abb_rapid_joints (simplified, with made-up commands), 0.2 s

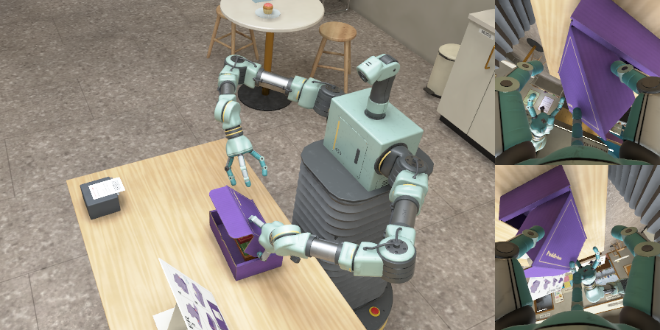R joints 100 51 -95 116 -80 68 94, 427 -98 1002, -5 62 -79, -58 62 53, 111, tips 0 -63 147, 56 32 147, -55 31 147. L joints 98 47 -106 102 -63 62 72, 466 102 947, -14 -69 -71, 55 54 -63, 111, tips 0 63 146, 56 -32 146, -54 -32 146. Torso joints 318. Base. Camera 1008 936 2127, -36 -65 -67, -89 45 4
T_ROB_R: MoveAbsJ [100.3,51.1,-94.5,116.0,-80.0,67.9,93.6], v10, fine, tool0;
T_ROB_R: g_MoveTo 110.9;
T_ROB_R: Set_thumb [0.0,-62.9,146.7];
T_ROB_R: Set_index [55.6,31.9,146.7];
T_ROB_R: Set_middle [-55.2,31.0,147.0];
T_ROB_L: MoveAbsJ [97.5,47.4,-105.7,101.8,-63.5,62.4,71.8], v10, fine, tool0;
T_ROB_L: g_MoveTo 111.1;
T_ROB_L: Set_thumb [0.0,63.0,146.3];
T_ROB_L: Set_index [55.6,-32.4,146.1];
T_ROB_L: Set_middle [-54.5,-32.3,146.1];
Set_torso [317.5];
Set_base [0.0,0.0,0.0];

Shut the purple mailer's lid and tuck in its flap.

T_ROB_R: MoveAbsJ [106.4,45.9,-95.9,114.8,-83.4,75.0,88.7], v150, fine, tool0;
T_ROB_R: g_MoveTo 111.0;
T_ROB_R: Set_thumb [0.0,-63.2,146.7];
T_ROB_R: Set_index [55.9,31.6,146.7];
T_ROB_R: Set_middle [-54.7,30.7,147.0];
T_ROB_L: MoveAbsJ [97.5,47.3,-105.8,101.7,-63.5,62.4,72.0], v10, fine, tool0;
T_ROB_L: g_MoveTo 109.7;
T_ROB_L: Set_thumb [0.0,62.2,147.0];
T_ROB_L: Set_index [55.2,-32.3,146.1];
T_ROB_L: Set_middle [-55.5,-30.0,145.8];
Set_base [0.1,0.0,0.0];
